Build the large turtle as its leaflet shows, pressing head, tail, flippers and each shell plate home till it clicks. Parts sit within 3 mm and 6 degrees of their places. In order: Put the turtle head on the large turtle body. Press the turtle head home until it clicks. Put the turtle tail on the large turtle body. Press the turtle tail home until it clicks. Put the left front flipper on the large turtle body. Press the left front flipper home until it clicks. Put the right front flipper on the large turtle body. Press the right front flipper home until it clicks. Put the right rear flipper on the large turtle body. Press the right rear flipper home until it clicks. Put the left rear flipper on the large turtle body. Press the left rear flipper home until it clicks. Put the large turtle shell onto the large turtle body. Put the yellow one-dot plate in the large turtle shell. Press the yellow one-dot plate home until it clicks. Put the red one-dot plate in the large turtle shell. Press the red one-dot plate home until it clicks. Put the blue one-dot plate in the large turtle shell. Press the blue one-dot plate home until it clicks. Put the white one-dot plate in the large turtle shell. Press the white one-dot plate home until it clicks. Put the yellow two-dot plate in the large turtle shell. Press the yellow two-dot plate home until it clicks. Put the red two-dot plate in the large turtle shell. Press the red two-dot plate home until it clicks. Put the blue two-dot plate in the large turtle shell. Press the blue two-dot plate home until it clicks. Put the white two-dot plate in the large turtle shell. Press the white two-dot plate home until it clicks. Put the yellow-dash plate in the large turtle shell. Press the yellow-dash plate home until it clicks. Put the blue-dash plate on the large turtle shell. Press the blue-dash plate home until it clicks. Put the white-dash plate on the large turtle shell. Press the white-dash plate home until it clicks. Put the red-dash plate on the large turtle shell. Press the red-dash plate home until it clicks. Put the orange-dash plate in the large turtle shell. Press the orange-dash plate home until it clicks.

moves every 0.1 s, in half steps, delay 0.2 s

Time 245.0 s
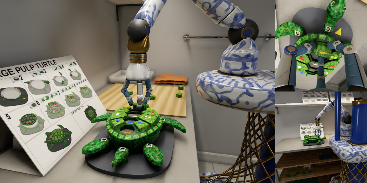C517 R500557407498600498592501461037t500474646i524513647m476513647e544445457

hold
Rt500498501i501501500
R500494500
R500486500t500499500
R500484500
hold
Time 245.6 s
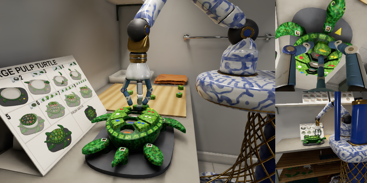C517 R500556407498600498592501461043t500471647i526515647m474515647e544444457

hold
hold
R502486499t500505500i496497500m505497500
R502476499
R504482499502500499500t500505500i496497500m505497500
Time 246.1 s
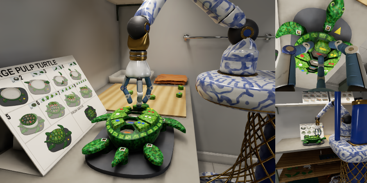C517 R500554407498600498592501461043t500471647i525515647m474514647e545443457

R501496497t500505500i496497500m506497500
R501502497501500497500t500505500i496498500m505497500
R502504499t500505500i495498500m505497500
R504502499502500499500t500505500i495498500m506497500
R503502497502500499500t500505500i495498500m506497500
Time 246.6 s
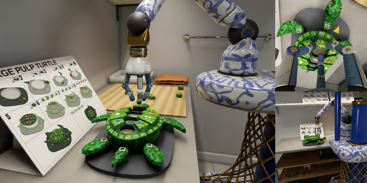C517 R501552406499600499592500461026t500479647i519511647m482510647e546443457

R503502497t500505500i496497500m506497500
R502504499t500505500i496497500m506497499
R502504499502500499500t500505500i496497500m506497499
Rt500505500i495497500m505497500
R499502498t500505500i495497500m504497500
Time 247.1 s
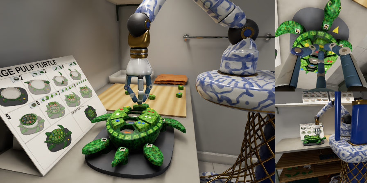C517 R502553406500600500592500461010t500487647i513507647m490506647e545443456

R500502500t500505500i495497500m505497500
R500502500t500505500i495497500
R500504500t500505499i495497499
R500512500t500504498i495498498m505497497
R501522502t500506497i494496496m507496496
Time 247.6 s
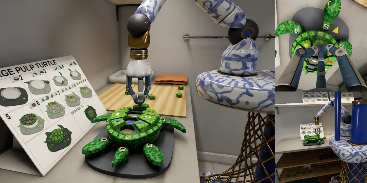C517 R502554406500600500592500461000t500492648i508504648m494504648e545444456

R501526502i494497496
R501532504t500510495i489494493m511493493
R501532502t500519489i477487483m523486483
R503526501t500527482i467482471m532481471
R503508501t500527481i467481470m532480470
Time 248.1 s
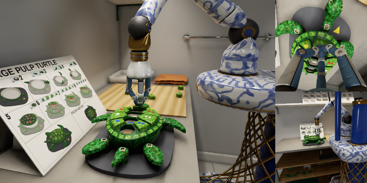C517 R501555406498600500592501461000t500494646i507504647m496504646e544444455

R503490501
R503486501t500526482
R503488501
hold
hold
